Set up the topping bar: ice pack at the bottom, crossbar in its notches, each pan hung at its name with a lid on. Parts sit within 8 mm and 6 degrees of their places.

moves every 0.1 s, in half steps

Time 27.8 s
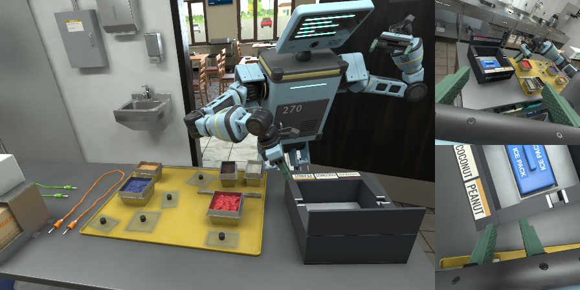C527 R550630433541591494485500401036e473597488 L669548518437531428422481560110e736601560

R412508557505504520500
R412514557505506520500
R414522555505506520500
R419532554505504520500
R427550546503504518500
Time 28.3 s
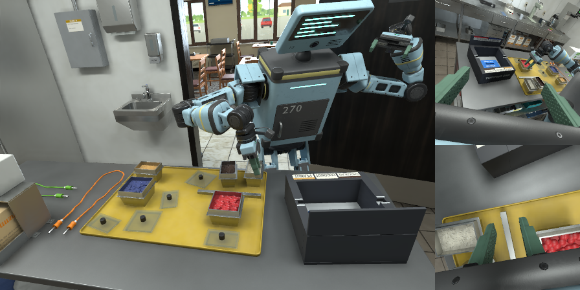C527 R526634448523597496481500402036e459591505 L669548518437531428422481560110e736601560

R440564536503504513500
R465562523502502509500
R485552510
R495530503
hold
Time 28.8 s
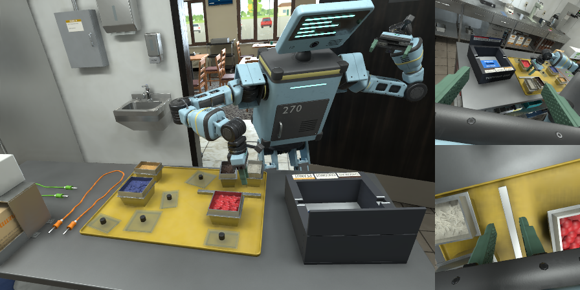C527 R517648454516599497479500402036e455591512 L669548518438531428422481560110e736601560

hold
hold
R503524497
R504550495
R503564497
R501562498
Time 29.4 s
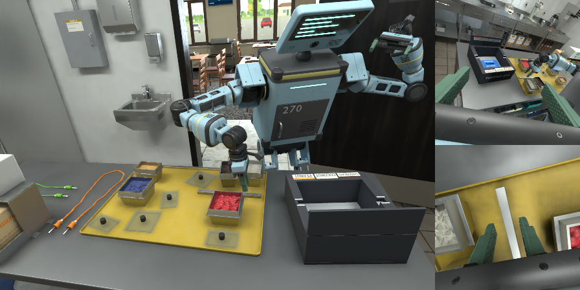C527 R518657454516599497479500402036e456594511 L669548518438531428422481560110e736601560

R500550500
R500532500
R499516502
R500506500
hold
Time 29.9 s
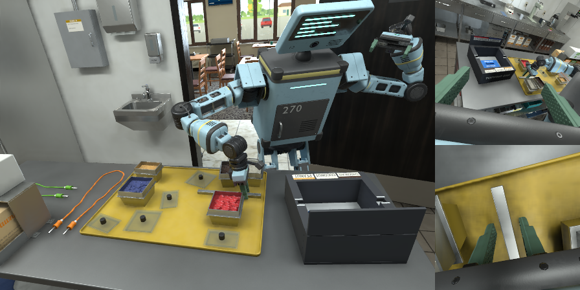C527 R518665454516599497479500402036e457596511 L669548518438531428422481560110e736601560

hold
R500500500502500501464
hold
hold
hold
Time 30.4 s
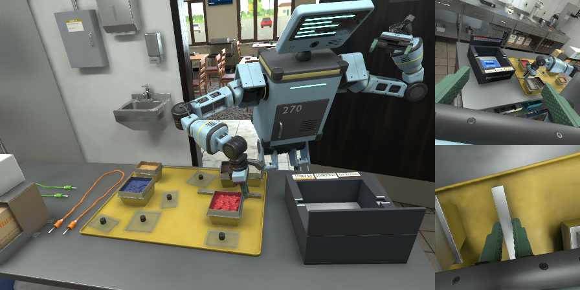C527 R518665454516599498479501402016e457596510 L669548518438531428422481560110e736601560

R500494500
R502470501
R502442499e496476499
R510416494
R522402489500498500500
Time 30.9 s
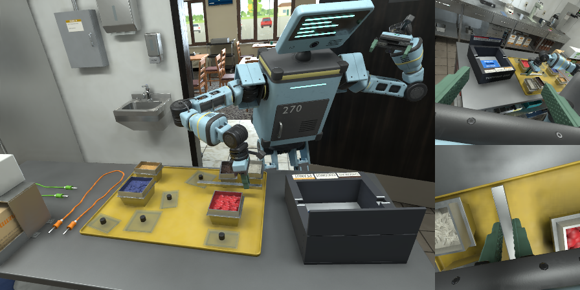C527 R519651453516599497479501402016e457593510 L669548518438531428422481560110e736601560

R543404479500496500500
R561416467500494500500
R576436459500494500500
R585452455500494500500
R592466451499494502500
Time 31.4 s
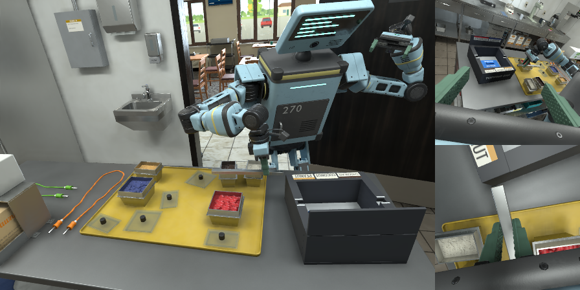C527 R536634444516599498483501401016e468595493 L669548518438531428422481560110e736601560

R595476447500496500500
R595488447500496500500
R595494447500494500500e588496437
R597496448498494499500
R597496448498494499500
